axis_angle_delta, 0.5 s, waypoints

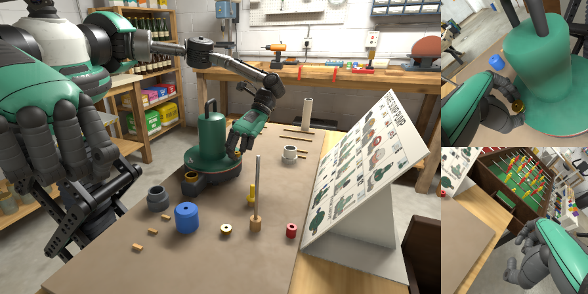R 537 -361 1123, 0 1 -100, 100 7 0, 14, tips 18 26 107, 17 68 108, 7 43 74, -10 41 66, -22 39 60. L 516 139 913, -17 -3 -98, 27 96 -7, 26, tips 15 -26 124, 23 -68 125, 6 -67 125, -10 -41 61, -21 -39 56. Base. Camera 753 -484 1254, -38 82 -43, 91 41 -3

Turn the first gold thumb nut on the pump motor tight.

right position: -0.1 0.1 0.1; rotation: -0.79 -0.61 0.00 0.1; gripper: 1.4; thumb: 0.0 0.0 0.0; index: 0.0 0.0 0.0; middle: 0.0 0.0 -0.1; ring: 0.0 0.0 0.0; little: 0.0 0.0 0.0
left position: -0.2 0.2 0.1; rotation: -0.01 -0.01 1.00 38.5; gripper: 0.4; thumb: 0.0 -0.7 0.0; index: 0.1 0.7 0.0; middle: 0.0 0.7 0.0; ring: 0.0 0.1 0.5; little: 0.0 0.0 0.4
base: 0.0 0.0 0.0
